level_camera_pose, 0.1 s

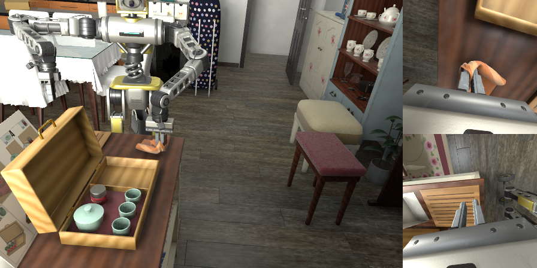R -633 544 1250, 0 99 -10, -7 10 99, 16. L -136 671 1100, -1 100 0, -100 -1 4, 6. Base. Camera 726, 3 48 87, 100 -6 0
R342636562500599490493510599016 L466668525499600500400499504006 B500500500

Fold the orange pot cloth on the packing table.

L466669525499600500400499504006
